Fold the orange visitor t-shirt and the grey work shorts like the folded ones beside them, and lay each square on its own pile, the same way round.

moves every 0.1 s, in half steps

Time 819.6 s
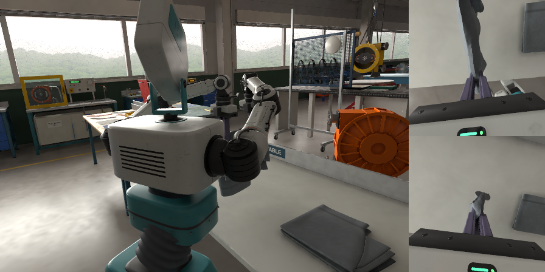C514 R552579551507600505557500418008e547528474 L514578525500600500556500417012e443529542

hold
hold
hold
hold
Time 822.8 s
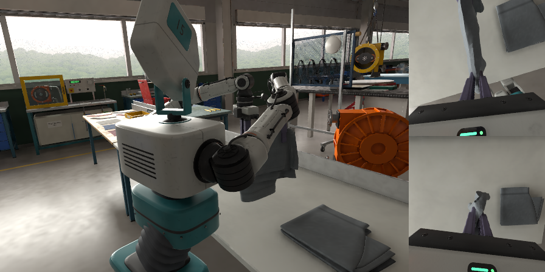C514 R580579522508600502533499406008e555528449 L537578507500600500533500405012e472529542

B500500423
B500500422
B500500422
B500500423
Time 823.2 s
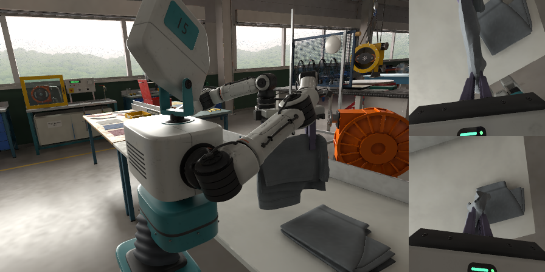C514 R598579490509600500510500400008e557528426 L552578486500600500509500400012e498529535

B500500426
B500500430
B500500436
B500500442
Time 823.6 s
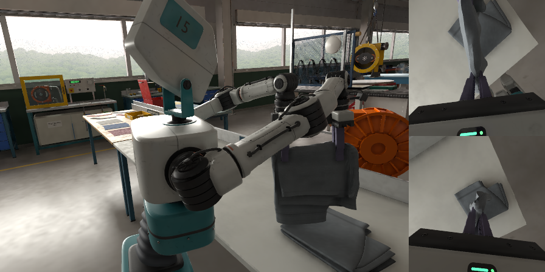C514 R608579458509600499488500401008e554528404 L562578464500600500488500401011e520529524

B500500450
B500500460
R501500502 B500500470
B500500480
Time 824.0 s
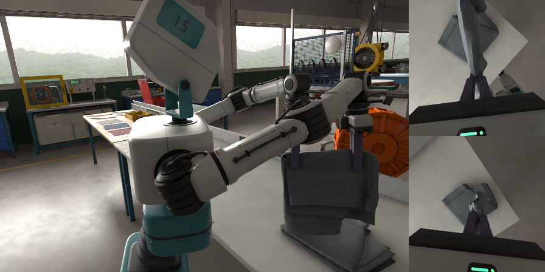C514 R610578439508600498475500403008e549528392 L565578451500600500475500403011e531529515

R500500502 L500502502 B500500490
R499500504 L499502504
hold
hold
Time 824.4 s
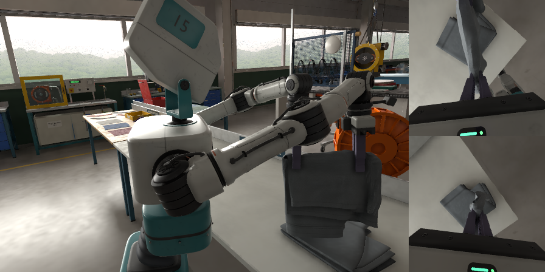C514 R610579437508600497473500404008e548528391 L565578449500600500473500404011e532529514

hold
L500500500
hold
hold
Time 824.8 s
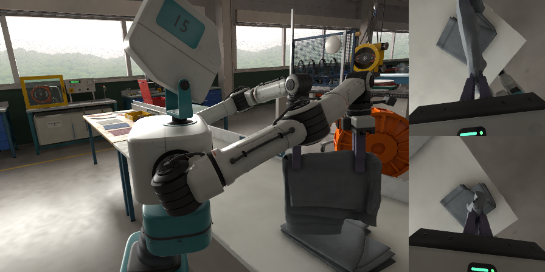C514 R610579437508600497473499404008e548528391 L565578449500600500473500404011e532529514

hold
hold
hold
hold
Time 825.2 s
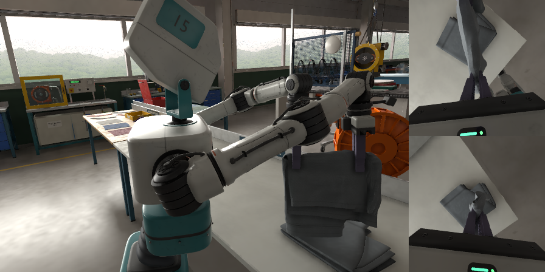C514 R610579437508600497473499404008e548528391 L565578449500600500473500404011e532529514

hold
hold
hold
hold
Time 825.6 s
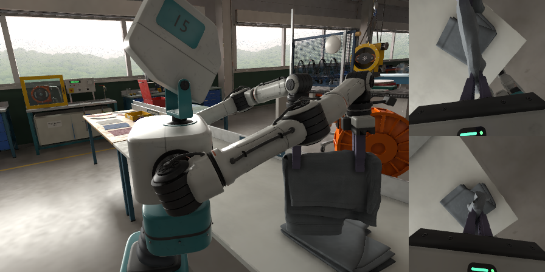C514 R610579437508600497473499404008e548528391 L565578449500600500473500404011e532529514

hold
hold
hold
hold
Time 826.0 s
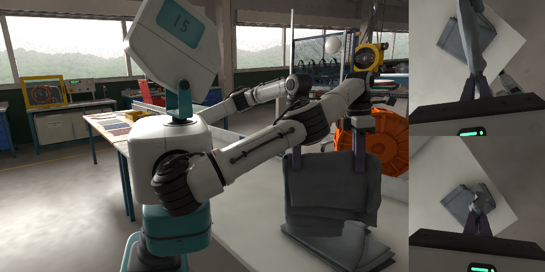C514 R610579437508600497473499404008e548528391 L565578449500600500473500404011e532529514

hold
hold
hold
hold
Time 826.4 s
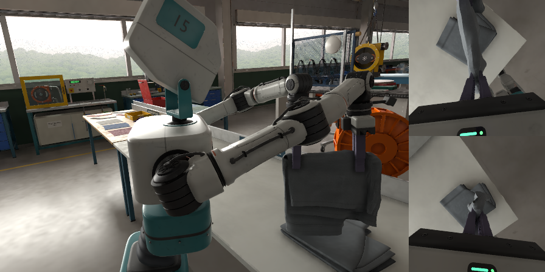C514 R610579437508600497473499404008e548528391 L565578449500600500473500404011e532529514

hold
hold
hold
hold
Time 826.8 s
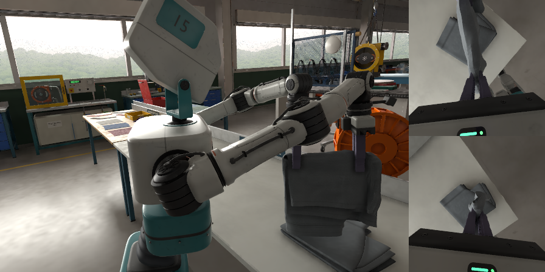C514 R610579437508600497473499404008e548528391 L565578449500600500473500404011e532529514

hold
hold
hold
hold
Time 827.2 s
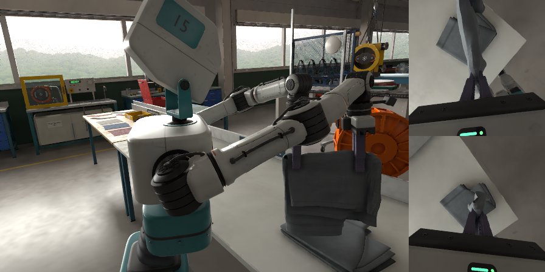C514 R610579437508600497473499404008e548528391 L565578449500600500473500404011e532529514

hold
hold
hold
hold
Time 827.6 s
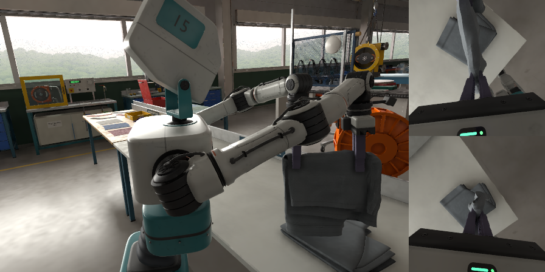C514 R610579437508600497473499404008e548528391 L565578449500600500473500404011e532529514

hold
hold
R500500500
R499500498502502500500 L500500500502502500500
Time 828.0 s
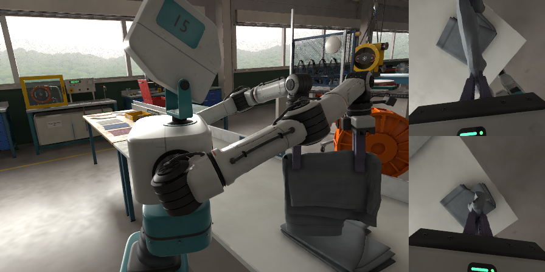C514 R610579437508600497474499404008e549528391 L565578449500600500473500404011e532529514

R499500498504504501500 L500500502502504499500
R497498495504506499500 L501500504502506499500
R497500495504506499500 L501500506504508499500
R497500493506508499500 L501500506507508497500e495484497
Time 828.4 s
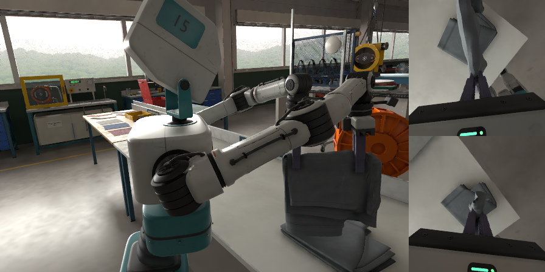C514 R609579436508600500470502405008e549528387 L566578450501600502469502405010e532529514

R496500491508510502500 L502502509507510497500
R496498489510512500500 L504500509507512497500e494484499
R496500491510514500500 L506502512509514496500e495484497
R496500491512516501500 L507500512509516496500
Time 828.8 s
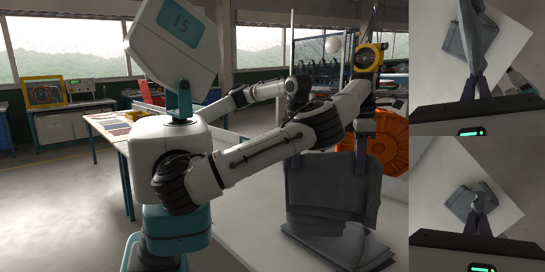C514 R609579434508599506462508408008e550527379 L567579452504600508461508408010e531525513

R498500491514518501500 L508500516511516496500
R500500492514518501500 L512500517512518494500e495484497
R502502492513518499500 L514502518512518494500e490476498
R503502495511518496500 L514502518510518494500e492482500
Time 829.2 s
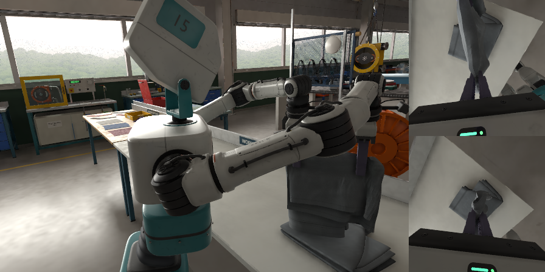C514 R609579432510598514450517415008e551528370 L569579456509599515450517415010e530522513

R505502495512518494500 L518502519510518492500
R507502496510518492500 L522502521510518492500
R507502496510518492500 L526502522510518492500
R509502498510520492500 L527504525510520492500
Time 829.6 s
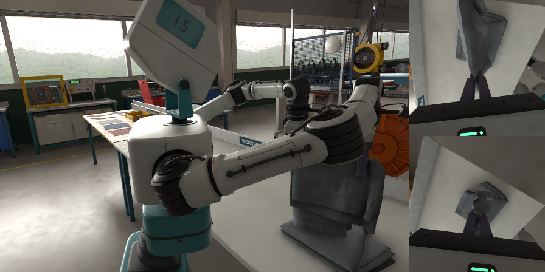C514 R610580432517596520440526424008e550529362 L574580460517596520440526425010e529521513

R510502500510520492500 L529504525510520492500
R510502500510518492500 L531504524510518492500
R510502500510516492500 L531502524508516492500
R512504503508516494500 L534502522508514492500
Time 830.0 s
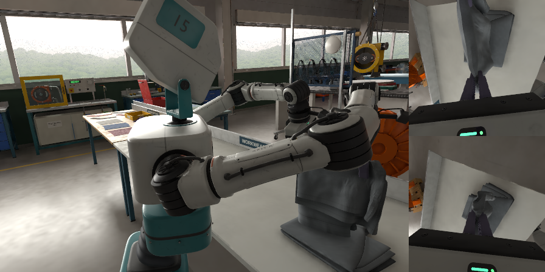C514 R612581432526593524432536436008e549529356 L581581465525594524431535436010e529522516

R513504505505512495500 L536502523506512493500
R515502508505508495500 L536504523503508495500
R518502510503506495500 L536504523503506495500e496500509
R522502511503506497500 L538504523503506495500
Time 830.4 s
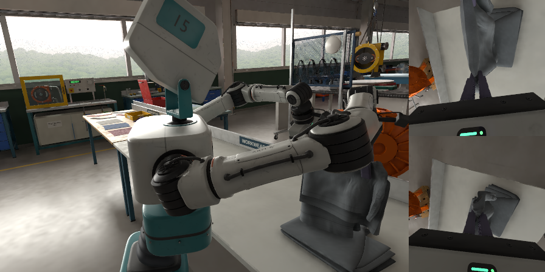C514 R615582433532592525429540442008e550530357 L589582470531592525429540442010e529523517

R525502514503506497500 L538502523503506495500
R529502517503506497500 L539502526503504497500
R531502517503506495500 L539504526503504497500
R535500518503506495500 L542504524503506495500
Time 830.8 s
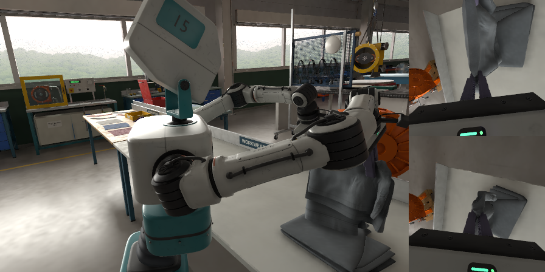C514 R621582437535590525428543446008e551531362 L597582475534591525427543446010e529525519

R536502521503506497500 L541502526503506495500
R540502524503504497500 L543502527503506495500
R540502524503504495500 L541504526503504495500
R540502522503506495500 L539504526503504495500
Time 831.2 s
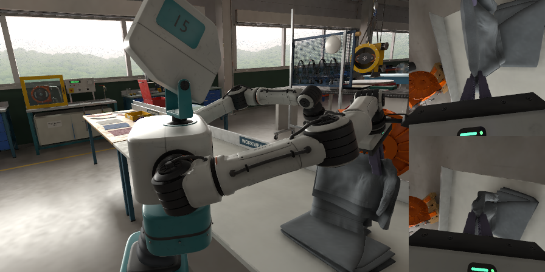C514 R630583442538589526427546450008e552533371 L606583481538589526427546450010e530527519

R536502521503506495500 L536502523503504497500
R532500520503504497500 L534500520503504497500
R531500516503504497500 L529500517503504497500
R527500515 L523500514
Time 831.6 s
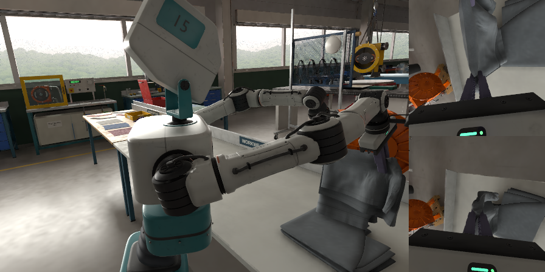C514 R637584446541587526426548453008e553536381 L614584485541587526426549453010e531529519

R522500511501502496500 L520500513502502499500
R516500510 L514500509
R513500507502502499500 L511500507500502498500
R507498504 L507500504
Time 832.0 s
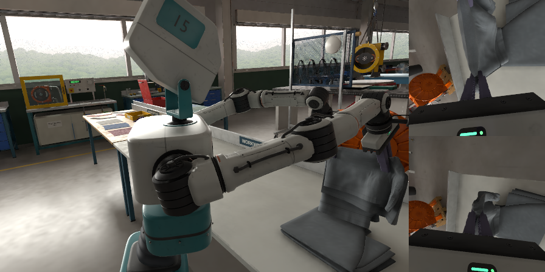C514 R641584449542587526426550454008e552537388 L617584487542587526426550455010e532530518

R504498501
hold
hold
hold
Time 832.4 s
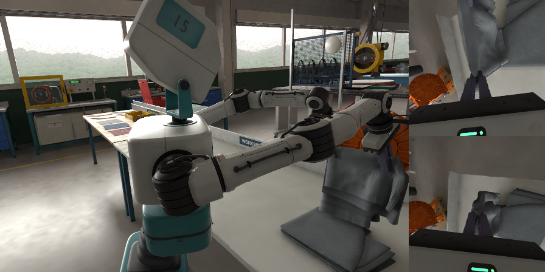C514 R642584449542587526426550455008e552537389 L618584488542587526426550455010e532531518

hold
hold
hold
hold
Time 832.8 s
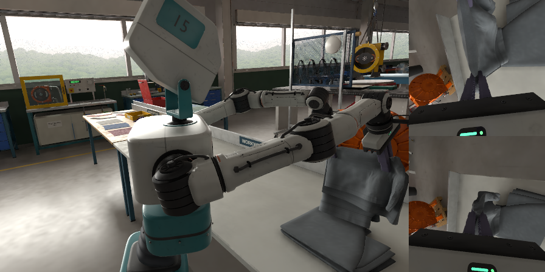C514 R642584449542587526426550455008e552537389 L618584488542587526426550455010e532530518

hold
hold
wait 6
R500490500e500488498 L500490502e500492502
R500476500e500474498 L500476502e500476502
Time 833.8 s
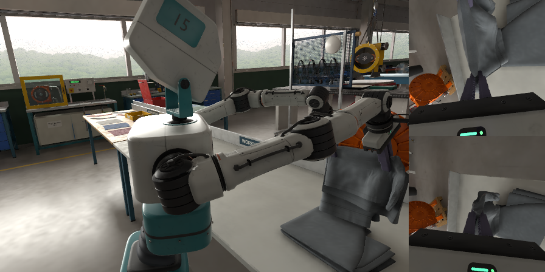C514 R642583449542587527426550455008e552536389 L618583488542587526426550455010e532530518

R500464500e500464498 L498466501e500464502
R499466498e500466498 L498466500e500464502
R500476498e500476500 L500476500e500476500
hold
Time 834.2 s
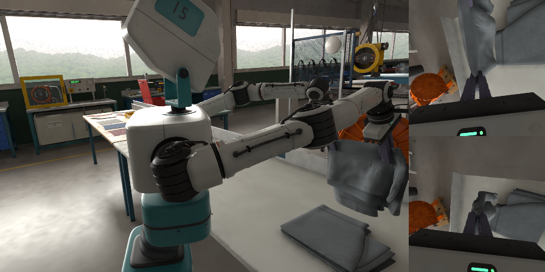C514 R642576449542587526426550455008e552530389 L618577488542587526426550455010e532523518

hold
hold
hold
hold
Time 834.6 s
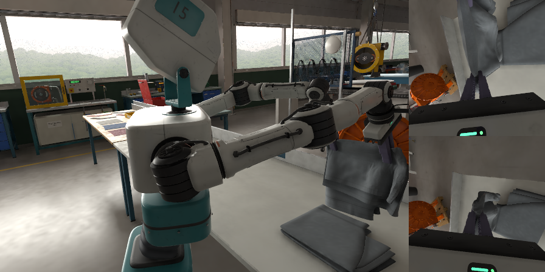C514 R642577449542587526426550455008e552530389 L618577488542587526426550455010e532523518

R500498500
hold
hold
hold
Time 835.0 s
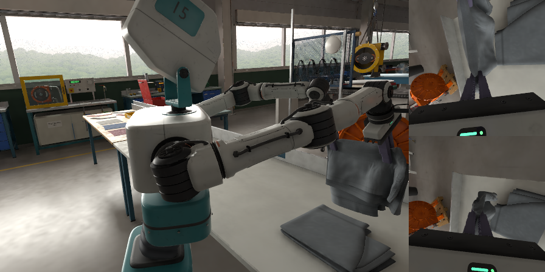C514 R642577449542587526426550455008e552530389 L618577488542587526426550455010e532523518

hold
hold
hold
hold
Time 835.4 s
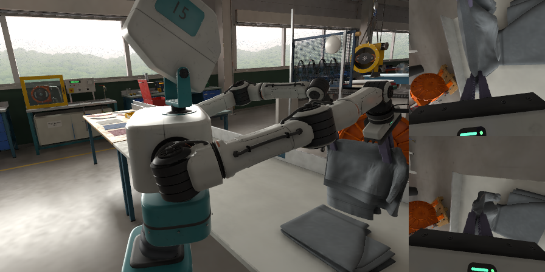C514 R642577449542587526426550455008e552530389 L618577488542587526426550455010e532523518

hold
hold
hold
hold
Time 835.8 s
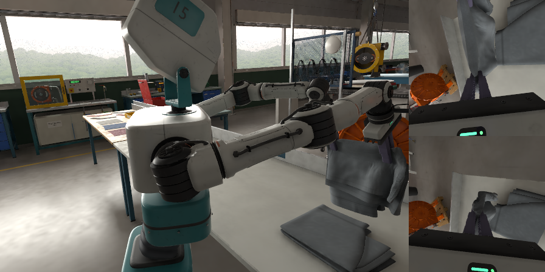C514 R642577449542587526426550455008e552530389 L618577488542587526426550455010e532523518

hold
hold
hold
hold
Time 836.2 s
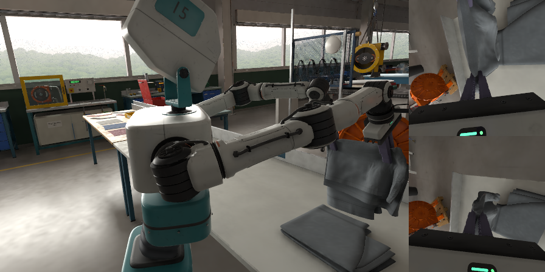C514 R642577449542587526426550455008e552530389 L618577488542587526426550455010e532523518

hold
hold
hold
hold
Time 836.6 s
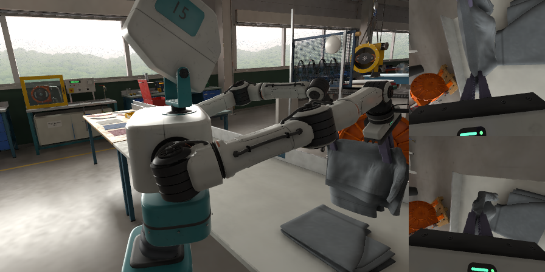C514 R642577449542587526426550455008e552530389 L618577488542587526426550455010e532523518

hold
hold
hold
hold
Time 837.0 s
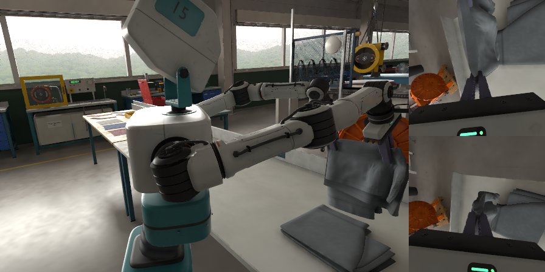C514 R642577449542587526426550455008e552530389 L618577488542587526426550455010e532523518

hold
hold
hold
hold
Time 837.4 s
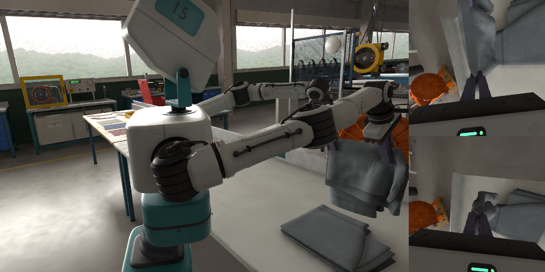C514 R642577449542587526426550455008e552530389 L618577488542587526426550455010e532523518

hold
hold
hold
hold
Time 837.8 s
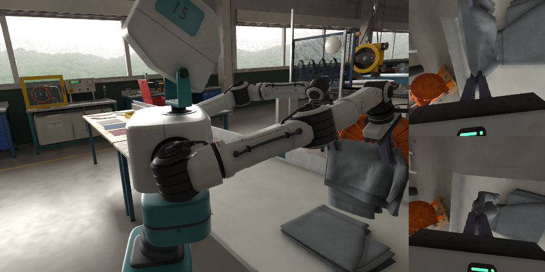C514 R642577449542587526426550455008e552530389 L618577488542587526426550455010e532523518

hold
hold
hold
hold
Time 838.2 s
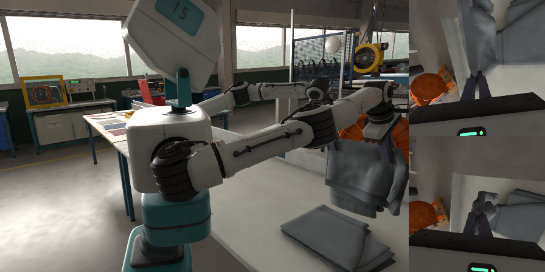C514 R642577449542587526426550455008e552530389 L618577488542587526426550455010e532523518

hold
hold
hold
hold
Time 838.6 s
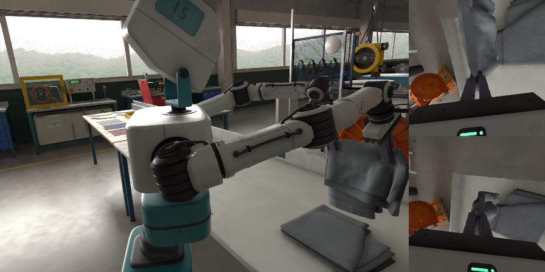C514 R642577449542587526426550455008e552530389 L618577488542587526426550455010e532523518

hold
hold
hold
hold
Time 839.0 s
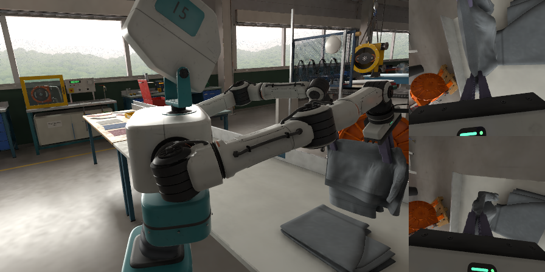C514 R642577449542587526426550455008e552530389 L618577488542587526426550455010e532523518

hold
hold
hold
hold
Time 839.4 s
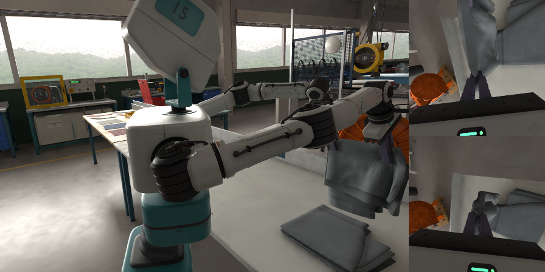C514 R642577449542587526426550455008e552530389 L618577488542587526426550455010e532523518

R500502500 L498502501
R500506500 L498506501
R500512500 L500512502
R500516500 L500516502
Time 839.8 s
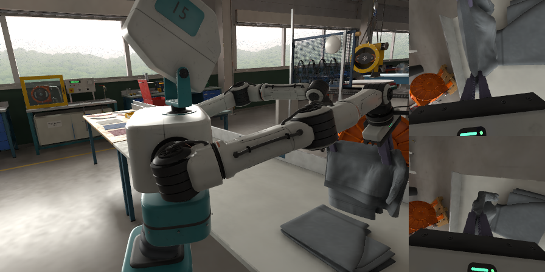C514 R641579449542587526426550455008e552530388 L618579488542587526426550455010e532524519

R500520500 L498520501
R498522500500502498500 L496522501502500499500
R491522496501502496500 L490522498503500497500
R484522490503500495500 L481522492503500495500
